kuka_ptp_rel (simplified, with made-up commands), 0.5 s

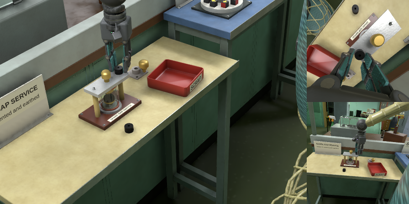R joints 116 17 53 102 112 58 -34, 710 40 134, 1 1 -100, 97 25 1, 30. Torso joints 677. Base. Camera 11 1174 918, 38 -72 -58, -90 -43 -6

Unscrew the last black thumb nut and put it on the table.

PTP_REL {A1 5.81, A2 -5.06, A3 -7.45, A4 1.59, A5 7.33, A6 -7.20, A7 55.22}
SET_torso({t1 1.2})
